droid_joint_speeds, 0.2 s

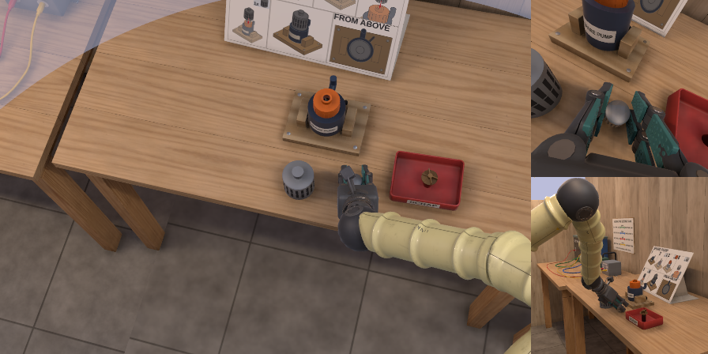R joints 125 15 48 124 -140 -42 -71, 685 116 38, 62 37 -69, 51 -86 -1, 32. Torso joints 496. Camera 148 -124 1507, 28 26 -92, 52 -85 -8

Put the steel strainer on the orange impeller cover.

[0.17, 0.02, 0.02, 0.01, 0.21, 0.10, -0.10, 0.80, -0.004]
